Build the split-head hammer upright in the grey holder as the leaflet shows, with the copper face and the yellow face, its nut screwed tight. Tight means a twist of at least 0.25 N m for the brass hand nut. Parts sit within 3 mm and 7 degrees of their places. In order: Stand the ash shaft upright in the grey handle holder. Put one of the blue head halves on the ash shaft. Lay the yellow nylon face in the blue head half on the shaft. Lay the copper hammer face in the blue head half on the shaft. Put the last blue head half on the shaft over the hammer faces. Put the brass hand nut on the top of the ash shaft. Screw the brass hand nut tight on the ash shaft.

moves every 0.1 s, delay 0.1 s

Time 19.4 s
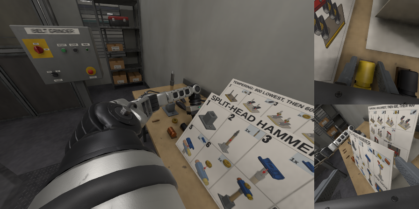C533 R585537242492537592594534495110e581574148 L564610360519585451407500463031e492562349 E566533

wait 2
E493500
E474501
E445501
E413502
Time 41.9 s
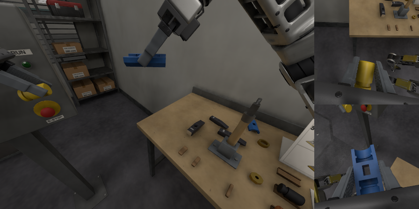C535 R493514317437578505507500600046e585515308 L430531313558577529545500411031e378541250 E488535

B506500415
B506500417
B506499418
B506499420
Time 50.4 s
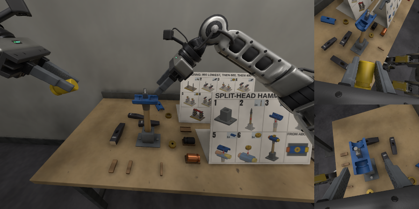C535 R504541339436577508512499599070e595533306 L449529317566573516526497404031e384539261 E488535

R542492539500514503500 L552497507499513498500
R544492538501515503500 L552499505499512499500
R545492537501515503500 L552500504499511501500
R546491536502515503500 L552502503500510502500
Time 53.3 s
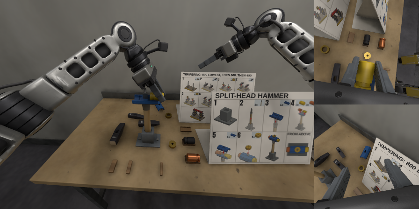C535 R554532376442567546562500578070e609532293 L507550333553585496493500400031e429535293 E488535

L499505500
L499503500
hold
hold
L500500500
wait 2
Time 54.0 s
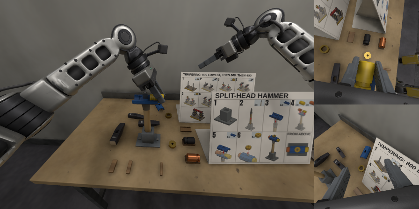C535 R554532376442567546562500578070e609532293 L507551333553585496493500400031e429536293 E488535

hold
L500500500500500500523
hold
hold
hold
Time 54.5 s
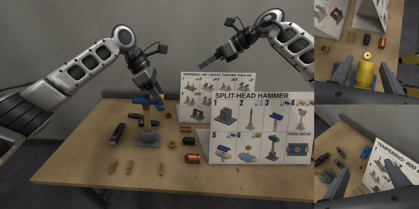C535 R554532376442567546562500578070e609532293 L507551333553585496493500400054e429536293 E488535

L499498500
L496489500
L494478497
L495471487501502499500
L500472477501504497500
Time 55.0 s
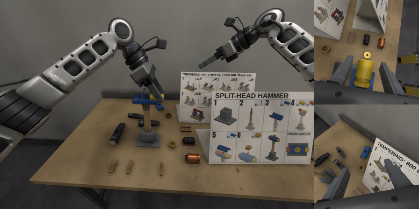C535 R554532376442567546562500578070e609532293 L506547333553585496493500400054e429534293 E488535

L514485467501508495500
L528500462502510494500
L534512460501510493500
L533517462499509493500
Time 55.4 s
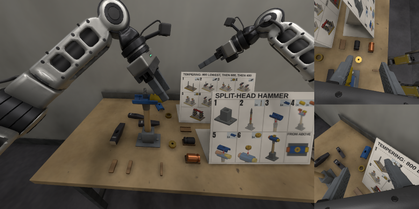C535 R554532376442567546562500578070e610532293 L511540320557582493483503401054e428534292 E488535

L531524465498508493500
L529530469497505493500
L525537475497502494500
L522542481496500495500e501531493
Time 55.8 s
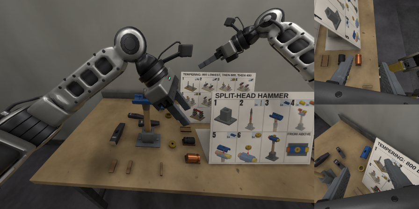C535 R554532376442567546562500578070e609532293 L524550305564575485473503404054e431546292 E488535

L517547490497497496500
L513549499497495497500
L508550507498493498500
L504550513499491499500
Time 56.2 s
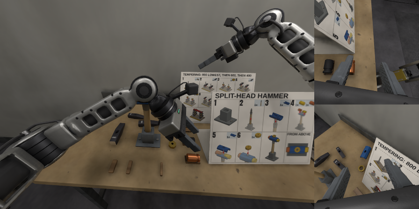C535 R554532376442567546562500578070e610532293 L532569300569570484477500403054e431559288 E488535

L501547517500491501500
L499541518500491501500
L498530515501493501500
L498520511501495501500
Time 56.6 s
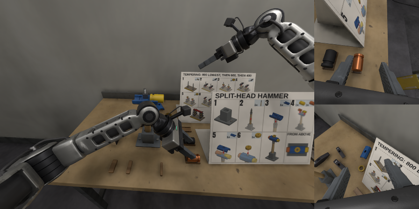C535 R554532376442567546562500578070e610532293 L533589306571570492489499401054e430569284 E488535

L499509506
hold
hold
hold
L500502500
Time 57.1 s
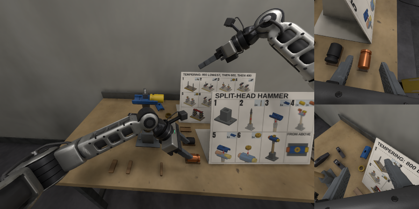C535 R554532376442567546562500578070e610532293 L533594309571571496494500400054e430571282 E488535

L505511500
L509522500
L510525499
L508525499
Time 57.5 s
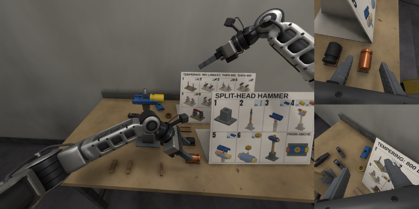C535 R554532376442567546562500578070e610532293 L535599309571571495494500400054e432573282 E488535

L506522500500499500500e504507497
L504518500e503505498
L502510500
L501504500
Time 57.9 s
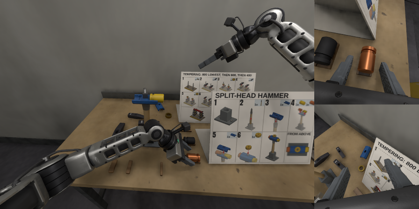C535 R554532376442567546562500578070e609532293 L537608309571571496494500400054e434576280 E488535

hold
L500500500500500500460
L500500500500500500460
L500500500500500500460
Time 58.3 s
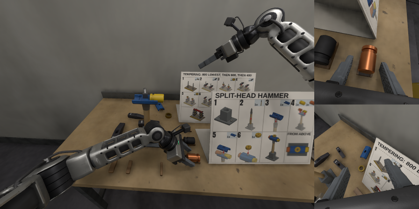C535 R554532376442567546562500578070e609532294 L538609309571571496494500400054e434577280 E488535

L500500500500500500469
hold
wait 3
L500488500
L499474499
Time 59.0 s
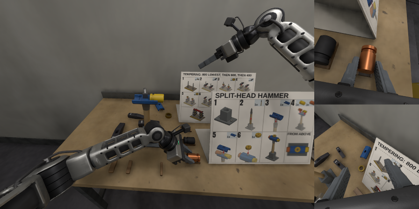C535 R554532376442567546562500578070e609532294 L538609309570571496494500400031e434577280 E488535

L496460496500501500500
L489456491500502502500
L478461482500504504500
L468469474500506506500e475480504
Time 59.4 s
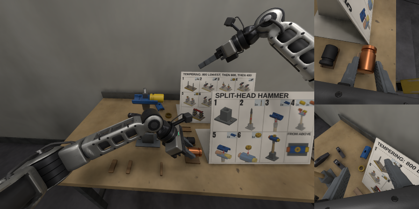C535 R554532376442567546562500578070e609532293 L534593306568573495492500400031e432571283 E488535

L462473472499507507500e471480501
L460473473498507507500e472481499
L459472477497505507500e473481498
L458470482497504506500
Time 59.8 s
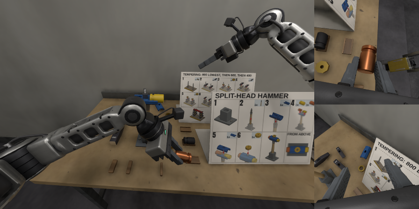C535 R554532376442567546562500578070e609532293 L518582295560579488483497401032e421563284 E488535

L458468489498503505500
L459466496498501504500
L461464504497500503500
L464464512497498501500
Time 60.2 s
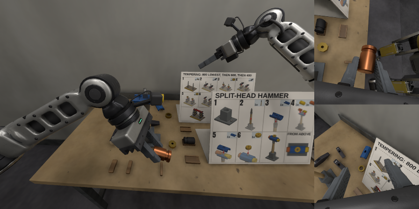C535 R554532376442567546562500578070e609532293 L500568291553583484481493402032e410554282 E488535

L467464522499497498500
L471465529500496496500
L475466535500495494500
L479468539501495493500
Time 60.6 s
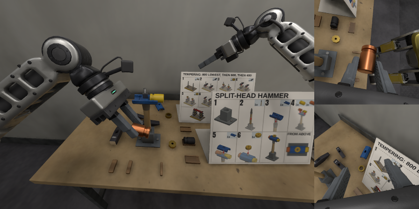C535 R554532376442567546562500578070e610532293 L487553301557581485485492401032e403547279 E488535

L482471543503495492500
L486473544504495492500
L489478543503496493500
L492486540503497494500
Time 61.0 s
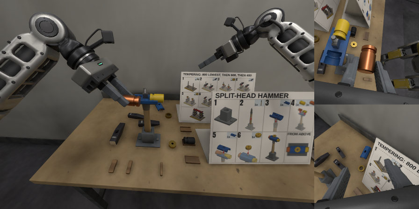C535 R554532376442567546562500578070e610532293 L480541319566575492492497400032e403542280 E488535

L496498534503497495500
L499509526
L500514519
L501513514
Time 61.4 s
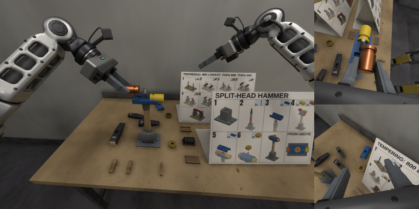C535 R554532376442567546562500578070e610532293 L478542332570571496494500400031e407541283 E488535

L501508508
hold
hold
L500499500500500499500
hold
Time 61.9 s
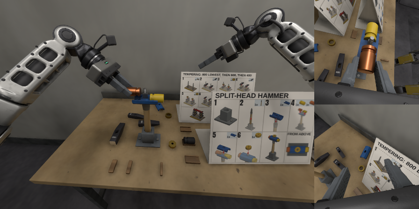C535 R554532376442567546562500578070e609532293 L479545335570571496494500400031e409542284 E488535

L500501500
L501503500
L501504500
L500504500
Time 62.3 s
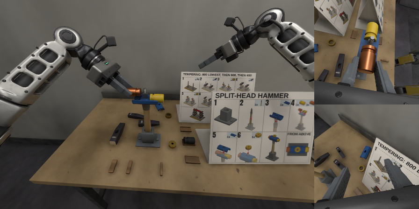C535 R554532376442567546562500578070e609532293 L479545335570571496494500400031e408543284 E488535

L500504499
L500505499
L500505500
L500504500
